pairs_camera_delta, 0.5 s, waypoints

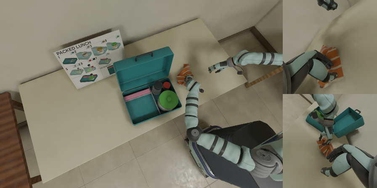R 510 -158 1051, -5 32 95, -100 -8 -2, 28, tips 13 19 105, 18 59 106, 4 59 105. L 342 -84 1123, -4 29 96, -13 95 -30, 20, tips 12 -23 104, 18 -56 105, 3 -55 106. Base. Camera 1823, 5 -32 -95

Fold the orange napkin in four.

R: position x=+0 y=+0 z=+0 grip=-1 thumb thumb_x=+0 thumb_y=+0 thumb_z=+0 index index_x=+0 index_y=+0 index_z=+0 middle middle_x=+0 middle_y=+0 middle_z=+0 | L: position x=+0 y=+4 z=+11 rotation rx=+0.1 ry=+0.1 rz=+0.3 grip=+1 thumb thumb_x=+0 thumb_y=+0 thumb_z=+0 index index_x=+0 index_y=+0 index_z=+0 middle middle_x=+0 middle_y=+0 middle_z=+0 | base forward=+0 left=+0 turn_left=+0.0
